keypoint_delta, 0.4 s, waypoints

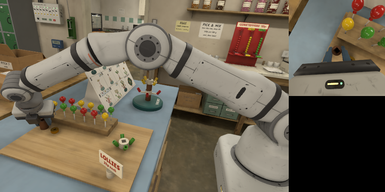R -358 386 529, -13 87 48, 97 0 26, 29. Base. Camera 421, 3 42 91, 100 -8 0

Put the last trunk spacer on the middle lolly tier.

R503475501526500507473500493 B500500500
